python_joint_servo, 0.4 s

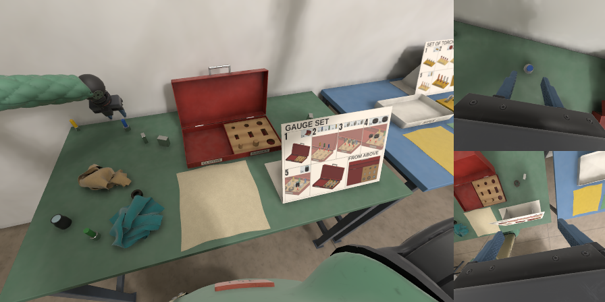R joints 164 68 -140 91 -66 111 -163, 626 -637 648, 0 0 -100, 0 -100 0, 110. L joints 99 44 -119 92 73 -51 57, 930 294 117, 42 0 -91, 0 -100 0, 50. Torso joints 757. Base. Head -14 49. Camera 139 -22 663, 63 -16 -76, -25 -97 0
right.servo_j([2.864, 1.178, -2.436, 1.592, -1.160, 1.933, -2.852])
right.gripper.move(0.110)
left.servo_j([1.726, 0.768, -2.076, 1.601, 1.282, -0.891, 0.989])
left.gripper.move(0.050)
torso.move(0.757)
base.move(0.000, 0.000, 0.000)
head.move(-0.249, 0.849)

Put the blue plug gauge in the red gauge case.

left.servo_j([1.714, 0.766, -2.074, 1.590, 1.276, -0.882, 0.988])
